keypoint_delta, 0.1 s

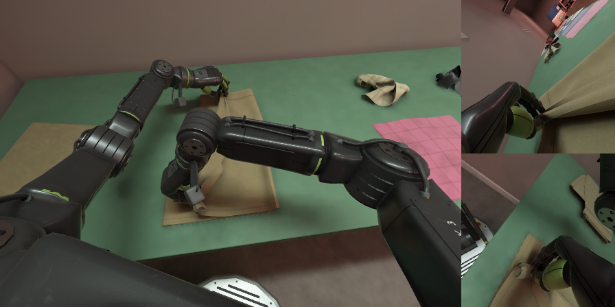R -90 496 234, 30 95 2, -95 30 -5, 0, tips 16 41 123, 21 56 125, 4 54 124, -13 50 122, -28 52 109. L -31 507 635, 38 87 31, -86 45 -22, 3, tips 14 -39 123, 22 -57 126, 3 -57 125, -13 -51 122, -27 -52 109. Base. Head 18 53. Camera 1373, 0 80 59, 100 0 0

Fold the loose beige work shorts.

R492507498505498501505498501t501513495i499491497m500498499r500500500l500500500 L495505499509496503501499500t503486495i499511496m500504498r500499500l500500500 B500500500
